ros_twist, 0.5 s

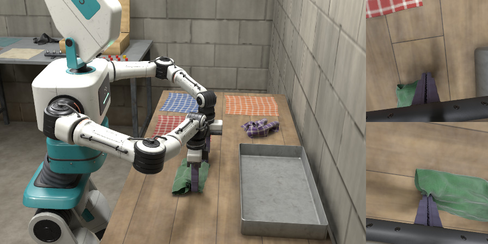R 464 -99 17, 0 0 -100, 9 100 0, 2. L 510 120 13, 0 0 -100, 100 -9 0, 2. Base. Camera 432 -1441 876, -1 91 -41, 100 1 0

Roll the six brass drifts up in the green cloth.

right_twist: {linear: {x: -0.002, y: 0.000, z: 0.020}, angular: {x: 0.00, y: 0.00, z: 0.00}}
right_gripper: {position: 0.000}
left_twist: {linear: {x: -0.002, y: 0.000, z: 0.022}, angular: {x: 0.00, y: 0.00, z: 0.00}}
left_gripper: {position: 0.000}
cmd_vel: {linear: {x: 0.000, y: 0.000}, angular: {z: 0.000}}
